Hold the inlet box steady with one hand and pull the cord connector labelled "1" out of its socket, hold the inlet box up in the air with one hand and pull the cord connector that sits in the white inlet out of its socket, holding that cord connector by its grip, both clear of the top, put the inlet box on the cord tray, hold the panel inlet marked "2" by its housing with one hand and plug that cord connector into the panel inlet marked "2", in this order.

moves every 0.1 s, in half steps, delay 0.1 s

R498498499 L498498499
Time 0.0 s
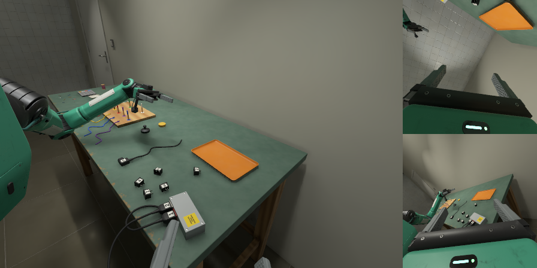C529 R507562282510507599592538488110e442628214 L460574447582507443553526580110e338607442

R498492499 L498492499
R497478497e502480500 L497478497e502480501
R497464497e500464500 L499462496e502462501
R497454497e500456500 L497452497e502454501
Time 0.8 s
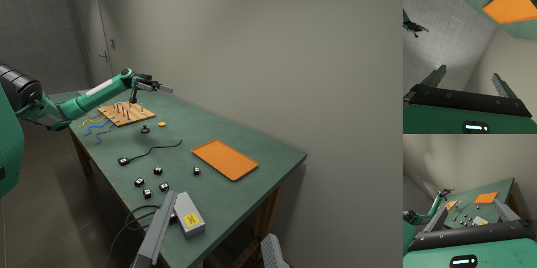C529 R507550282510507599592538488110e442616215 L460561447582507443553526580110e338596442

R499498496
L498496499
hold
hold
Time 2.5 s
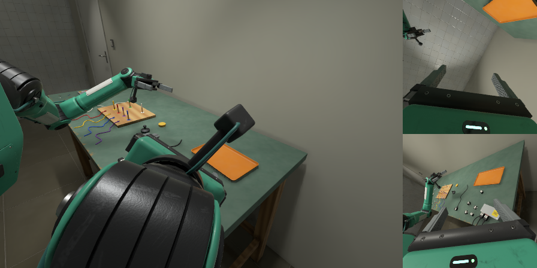C529 R491556319501548588583548473110e460599220 L460561447582507443553526580110e337594442

R439546567464514505500e547440513
R440554557465518501500e545438513
R444558541466520496500e541436514
R450562529467522494500e539432515
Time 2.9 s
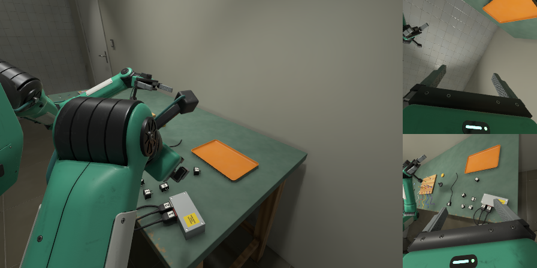C529 R480565333507567574579542455110e468589222 L460561447582507443553526580110e337594442

R455564518471524491500e536430513
R462562506477524489500e532430510
R469560493481524488500e527432510
R478558485482524486500e525434510
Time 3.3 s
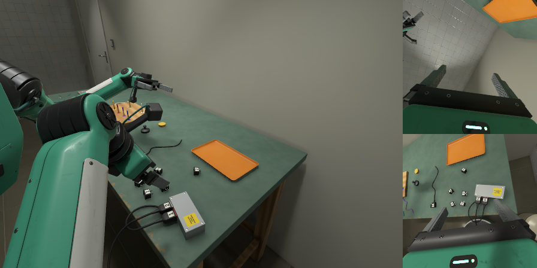C529 R470581337526581553569523432110e477571225 L460561447582507443553526580110e337594442

R484554477486524485500e520436513
R489546474490522484500e517440510
R492540469492520486500e514444507
R498534468495516487500e510448506
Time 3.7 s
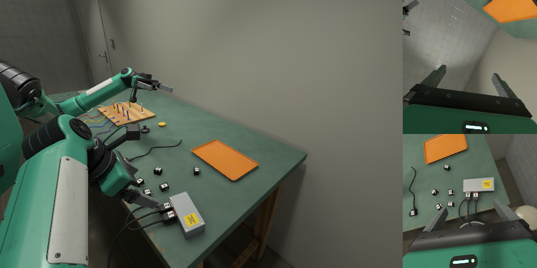C529 R467593333543581539558508419110e481558227 L460561447582507443553526580110e337594442

R500530469497514488500e507456504
R501524471498512490500e505464505
R502518475498510492500e505468503
R501512479498508492500e505476503
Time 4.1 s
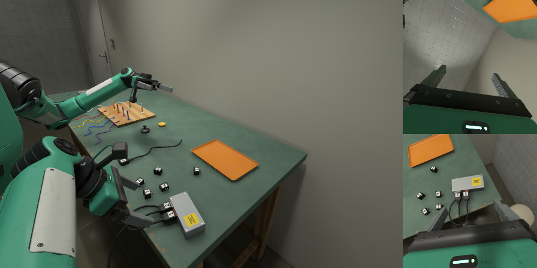C529 R467599327553578533550502414110e482551227 L460561447582507443553526580110e337594442

R500506485e502484501
R498502492500502498500e501490504
hold
hold
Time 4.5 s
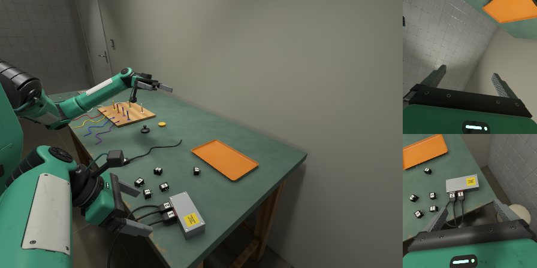C529 R468601324557577530547500412110e482547228 L460561447582507443553526580110e337594442

hold
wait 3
R497498495
hold
hold
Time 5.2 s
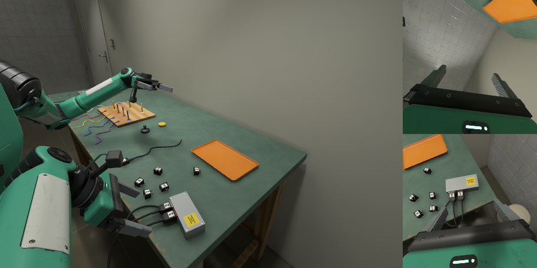C529 R467601324557577530547500412110e482547228 L460561447582507443553526580110e337594442

hold
R501512510500500500460 L500500492506500499476
R504530524500500500460 L502504485513502495500
R509552541502500500460 L506512476523504492500
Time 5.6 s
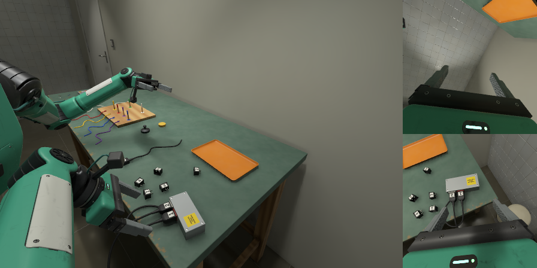C529 R468603326557577530547500412095e482548229 L460561446582508443554523581089e337594442

R512566553502500500460 L508516467532504490500
R510560547500500500462e498536548 L509516463536504489500
R506540531 L509516463534506489500
R502518514 L509516463534508489500
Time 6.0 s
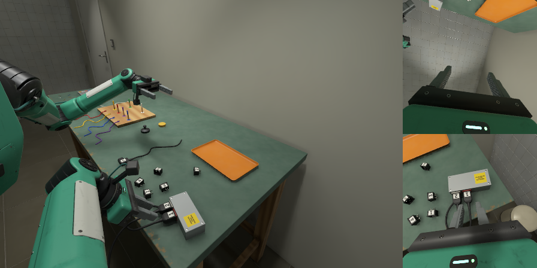C529 R470616336557577530547500412028e482557239 L463566439581516443558497581086e339595442

L508516461536508489500
L509518463536508489500
L509518463536510487500
L509518463534510489500
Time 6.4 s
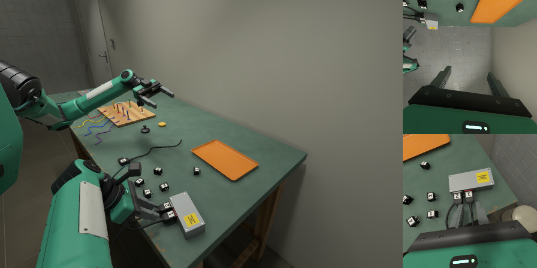C529 R470617337557577530547500412028e482558240 L465570432579524444561474575086e340595442

L509516465534512489500
L509516463534512489500
L509518463534512489500
L509518463532514490500
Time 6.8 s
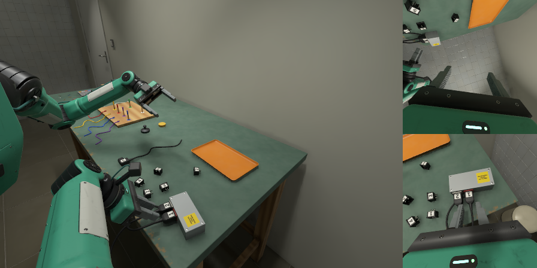C529 R470617337557577530547500412028e482558240 L468574423576533444564449557086e342594444

L509516465532514490500
L509516465532514490500e511482518
L509518463532516488500
L507518463532516490500
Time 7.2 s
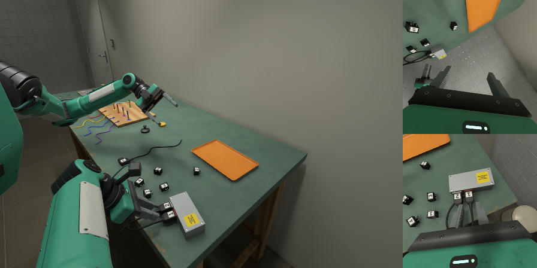C529 R470617337557577530547500412028e482558240 L470578417573540445565434538086e344592447

L507516463532516490500
L509516465532518490500
L509518465530518490500
L509518463530520490500
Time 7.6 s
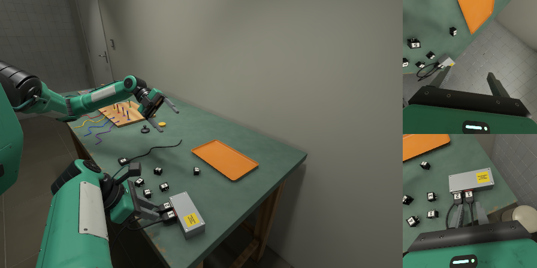C529 R470617337557577530547500412028e482558240 L473582409570548446562423512086e348588450

L507518463530520490500
L508516465530520490500
L508516465530520490500
L508516465529522491500
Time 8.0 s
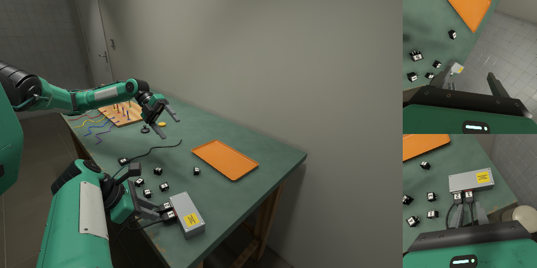C529 R470617337557577530547500412028e482558240 L475586402565555448556419485086e353583455

L508516465529522491500e537450530
L509518465529524491500e541444531
L509518463529524491500e548442527
L507516463527524491500e550432526
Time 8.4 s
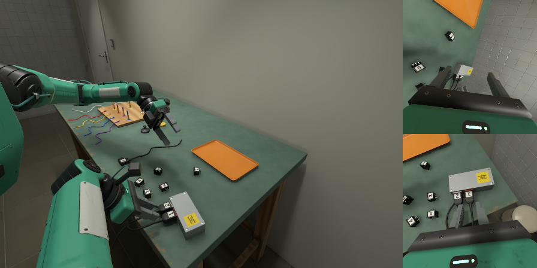C529 R470617337557577530547500412028e482558240 L478591394560562450546421458086e361573461

L507516463527524491500e554426525
L506516467527524491500e553458513
L507516469525524494500e549516498
L508516467523526494500
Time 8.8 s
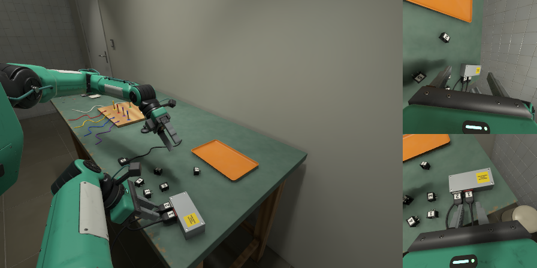C529 R470617337557577530547500412028e482558240 L480595386555569453530431434086e374562465

L508516465525528492500
L507516463525528492500
L507516463525528492500
L509516465523528494500
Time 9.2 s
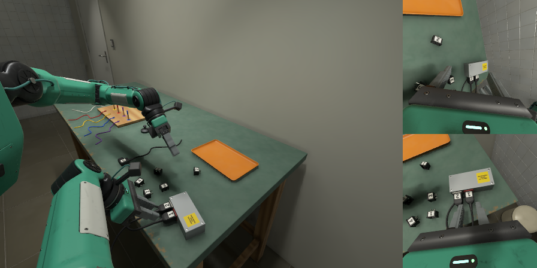C529 R470617337557577530547500412028e482558240 L482599380550574454513442420086e381572462

L509516465523530494500
L509516465523530494500
L508516465521530495500
L507516463521530495500
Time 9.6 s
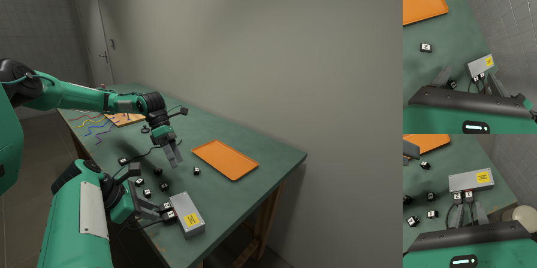C529 R470617337557577530547500412028e482558240 L485603372543579457491457410086e393581457

L507516463519532495500
L509516465519532495500
L510516466519532495500
L509516465519532495500
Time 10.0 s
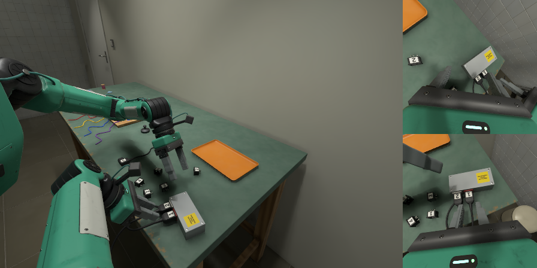C529 R470617337557577530547500412028e482558240 L487607365537584460468471410086e403587451

L508516465517532496500
L507516463515532496500
L508516465515534496500
L509514465515534496500
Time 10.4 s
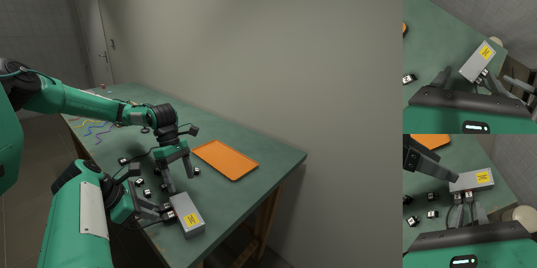C529 R470617337557577530547500412028e482558240 L489611356529589463443485419086e416590444

L509514465515534496500
L508516465515534496500
L508516465514534497500
L508516465514534498500
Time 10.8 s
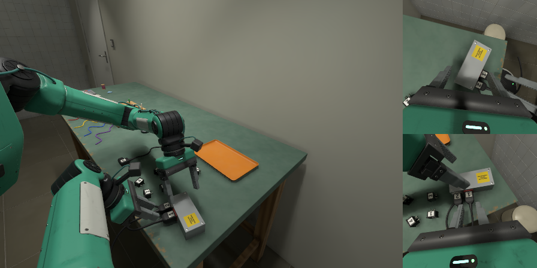C529 R470617337557577530547500412028e482558240 L492615349522592467424495435086e425591438

L508514467512534499500
L506510474510528498500
L503506481506518499500
L501504489504508499500
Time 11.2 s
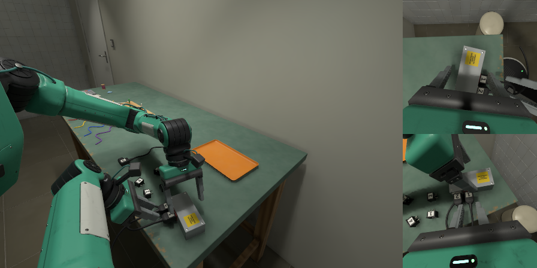C529 R470617337557577530547500412028e482558240 L493618344516594470412500452086e431591433

hold
L498498499500500500500
hold
R500500498
R500510500 L500508492
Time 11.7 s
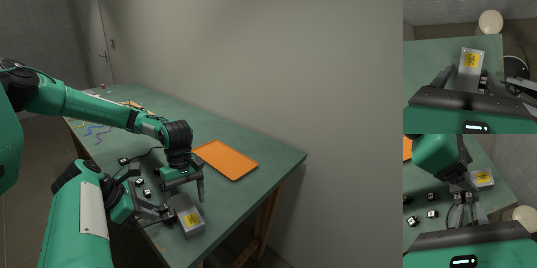C529 R470617337557577530547500412028e482558240 L494618343516594470412500453086e432591432

R502522501 L504520484500502500500
R502528501501502498500 L506532482
R504526501 L506540482500502500500
R502516500 L504538483
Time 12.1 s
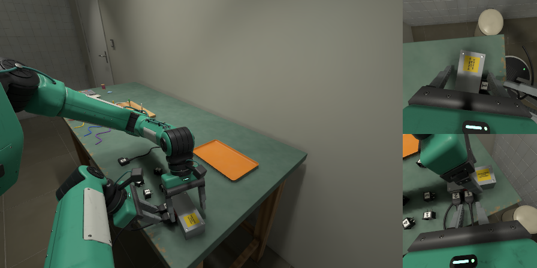C529 R471622338558576530546500411028e481562241 L495625340516594470411500454086e432594429

L503530487
L502514493
R498498499
L498498499
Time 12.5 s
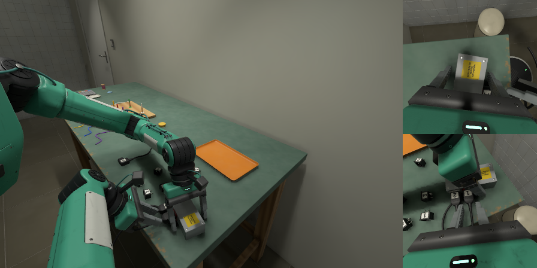C529 R472623338558576530546500411028e481562241 L496629339515594470411500454086e432596428

L498498499500500500461
hold
hold
hold
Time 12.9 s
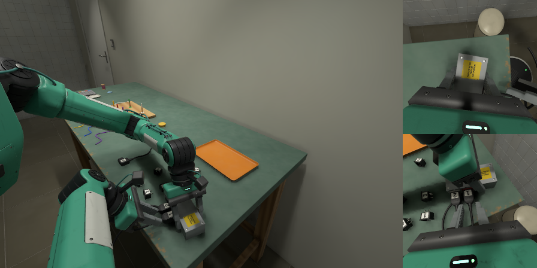C529 R472623338558576530546500411028e481562241 L496629339515594470411500454060e432596428

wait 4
L497496497
hold
hold
hold
R498500499
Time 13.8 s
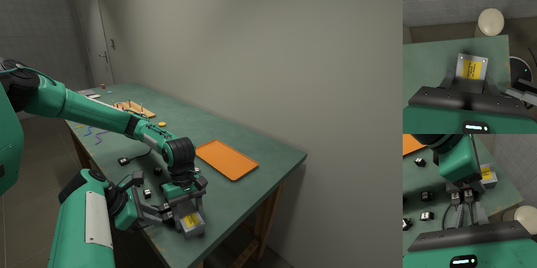C529 R472623338558576530546500411028e481562241 L496629338516594470411500454060e432596428

R502516500
R507530502499500502500
R516528506e499506502
R526518512e501498504
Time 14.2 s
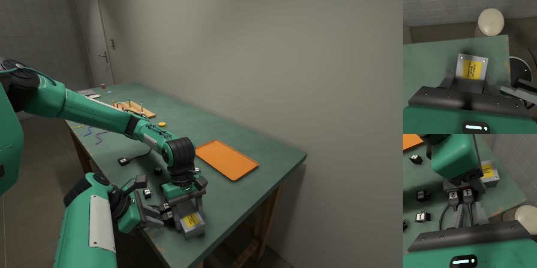C529 R473627338557577529546500411028e480564241 L496629338516594470411500454060e432596428

R528508513
R528504511
R523502509
R517500504
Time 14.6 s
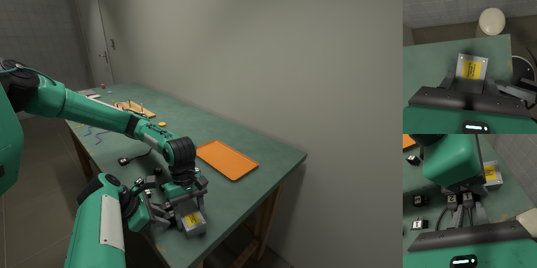C529 R477629341556577530547500412028e481564241 L497629339517594470410502456060e432596428

hold
R511498501501504498485
hold
hold
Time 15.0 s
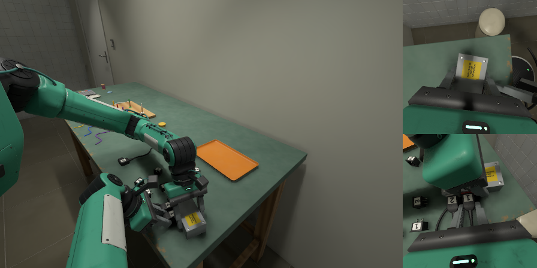C529 R477629341556577530547500412026e481564242 L497629339516594470410501456060e432596428

hold
hold
hold
R499498494500502498500 L490498494499498502500
R489498488 L490498494499500502500
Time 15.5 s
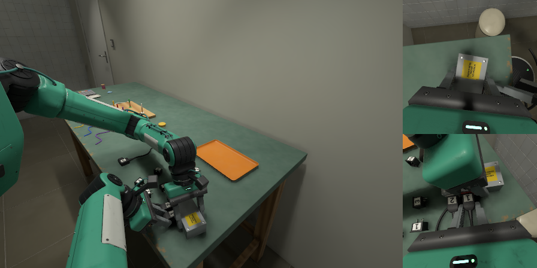C529 R477629341556577530546500411026e480564242 L497629339516594470411501455060e432596428

R482500486500502500500 L495498497500502500500
R476500486499502502500
R471500485 L505498505501504498500
R467500484497500503500 L510496508503506495500
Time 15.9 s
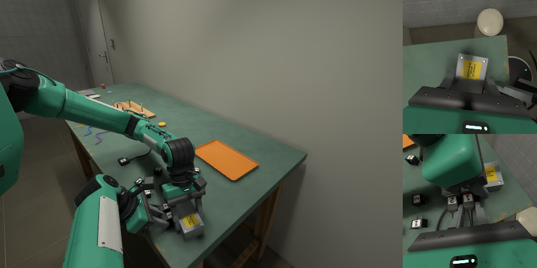C529 R475629340556577529546500411026e480565241 L495629337515594469410500456060e432596428

R466500482e501496498 L515496509
R474498486 L510496506
R488498495500500502500
R495498497
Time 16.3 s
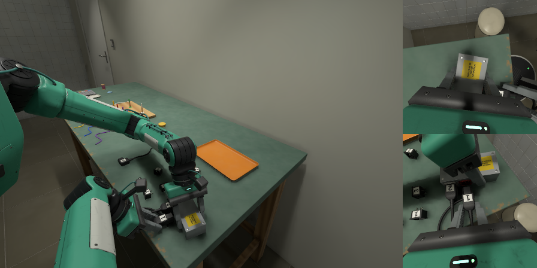C529 R471630337555578528546500411026e480565241 L497629339516594470409502458060e432596428

hold
hold
hold
hold
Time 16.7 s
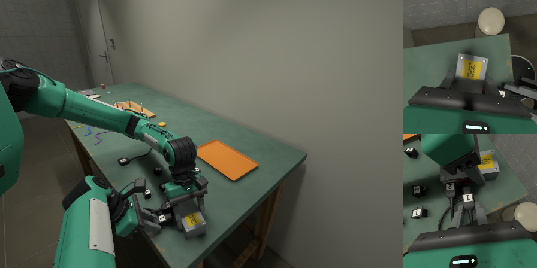C529 R470630337555579528546500411026e480565241 L497629339516594470409502458060e432596428

hold
hold
R495504497 L498498499500500500513
R493508496 L498498500
R493506496 L494498508
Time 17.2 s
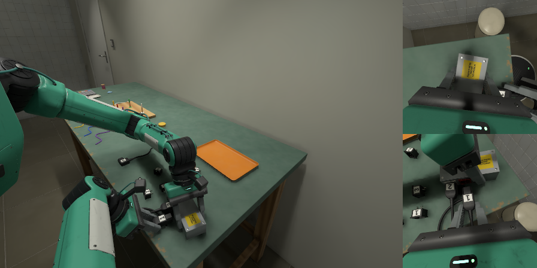C529 R470630337555579528546500411026e480565241 L497629339516594470409502458063e432596428

R498504499500500500511 L488498518499500502500
L485498522
L487498522499500502500
L491498513
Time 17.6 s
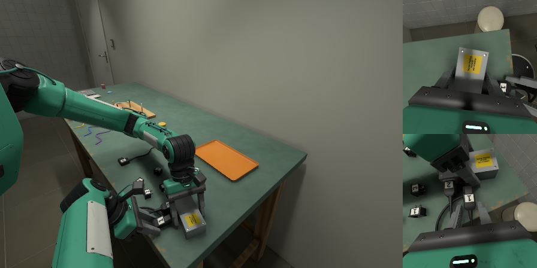C529 R470630336556578528546500411036e480566241 L495629342515594469409501458073e430595431

hold
hold
L500500498500500500474
hold
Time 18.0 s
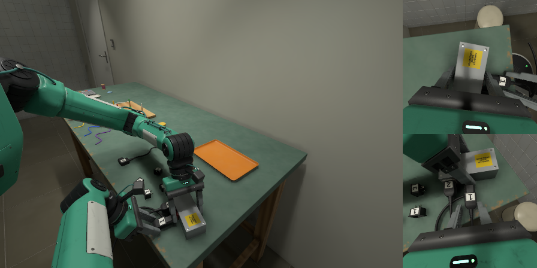C529 R470630336555578528546500411036e480566240 L494629344514594469409500458073e428594432

L498498499
hold
hold
L498498500
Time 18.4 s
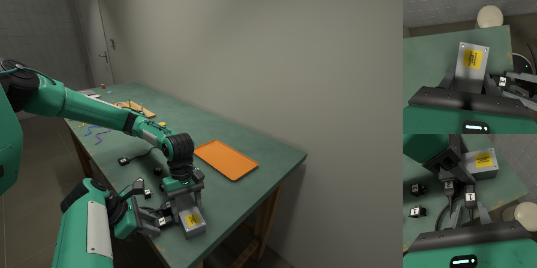C529 R470630336555578528546500411036e480566241 L494629344514594469409500458062e428594432

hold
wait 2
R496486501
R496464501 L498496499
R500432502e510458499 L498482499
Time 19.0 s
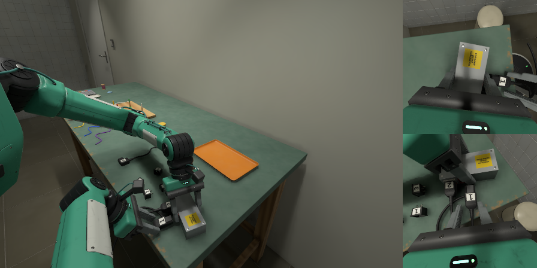C529 R470629337555578528546500411037e480566241 L494629344514594469409500458062e428594433

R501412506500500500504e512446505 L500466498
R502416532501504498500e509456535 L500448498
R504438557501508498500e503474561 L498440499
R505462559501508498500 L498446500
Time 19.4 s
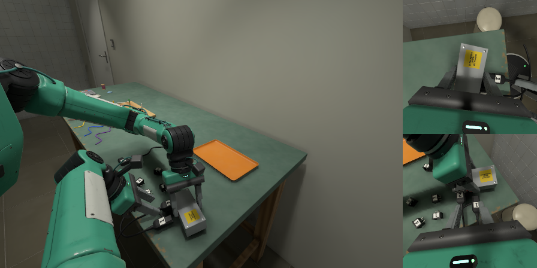C529 R471611343557578527543500410041e482555248 L494619344515594469409500458064e431591433

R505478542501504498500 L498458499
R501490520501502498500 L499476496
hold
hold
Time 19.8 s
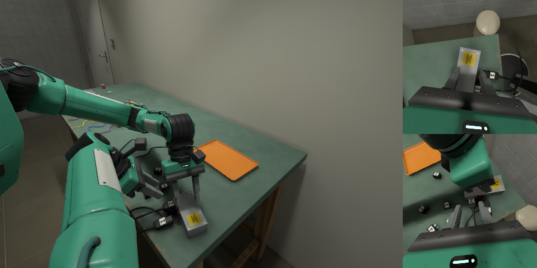C529 R471608349558577526541500409041e482555253 L494614344514594468409500458047e433589433

hold
R498498499
L498498499500500500527
hold
hold
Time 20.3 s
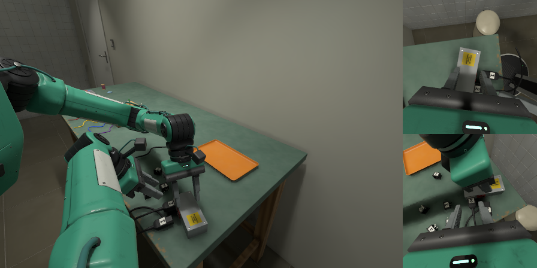C529 R471608349558577526541500409041e482555254 L494614344514594468409500458070e433589433

hold
L500504498
L502520500502502500500
L504538501
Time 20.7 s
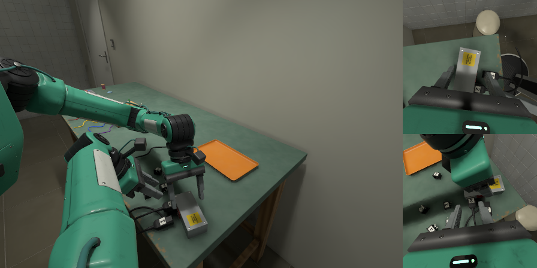C529 R471608349558577526541500409041e482555254 L494616344514594469409500458074e433590433

L504552501500502500500
L502556501500502500500
L500548500
L498534499
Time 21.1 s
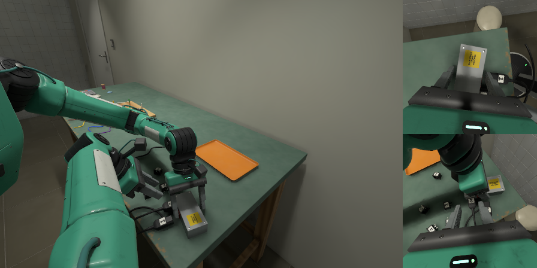C529 R471608349558577526541500409041e482555254 L495626345513594469409500460074e430592432

hold
L498502499
L500498498500500500473
hold
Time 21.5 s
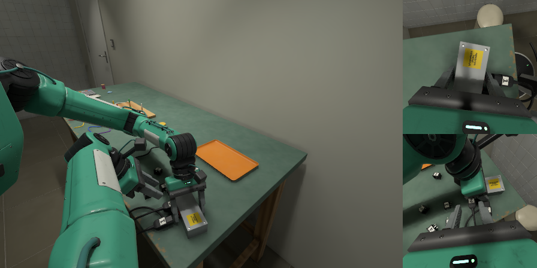C529 R471608349558577526541500409041e482555254 L495629345514594469409500460073e429594432

hold
hold
hold
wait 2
R504496501500502500500 L498482499
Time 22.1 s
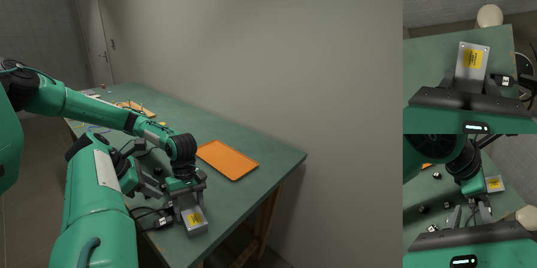C529 R471608349558577526541500409041e482555254 L495629345513594469409500460062e429594432

R509496502 L498464499
R506496500 L500448498
L500438498
L497442497
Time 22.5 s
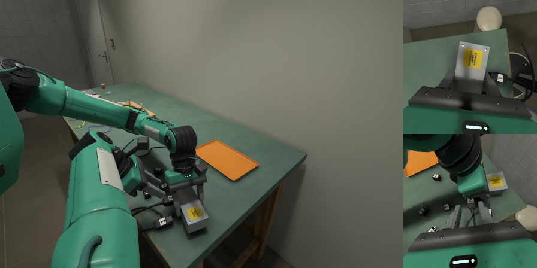C529 R473608350558577526541500409041e482555254 L496622345514594469409500460062e431592432

L497456497
L498476499
hold
hold
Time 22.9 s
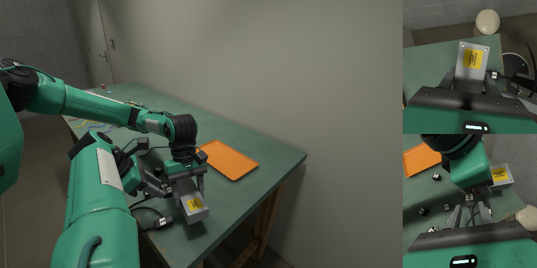C529 R473608350558577526541500409041e482555254 L495614345513594469409500460062e433589433

hold
hold
hold
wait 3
R504504501501500498500
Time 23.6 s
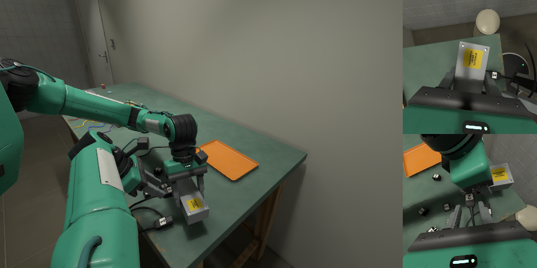C529 R473608350558577526541500409041e482555254 L495614345514594469409500460062e433589433

R511510503503500495500
R517518504503500495500
R520522505
R518520506501498498500
